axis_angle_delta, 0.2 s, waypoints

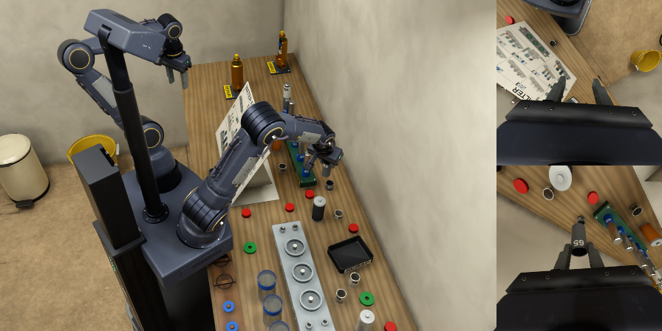R 554 -205 216, 38 13 -92, -34 94 0, 31. L 260 296 395, 0 0 -100, -36 93 0, 52. Base. Camera -314 -979 1416, 39 56 -73, 81 -58 -2

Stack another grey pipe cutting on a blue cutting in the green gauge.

right position: 4.9 13.7 3.0; rotation: 0.00 -0.03 1.00 14.9; gripper: 0.0
left position: 0.0 -0.1 0.0
base: 0.0 0.0 0.1
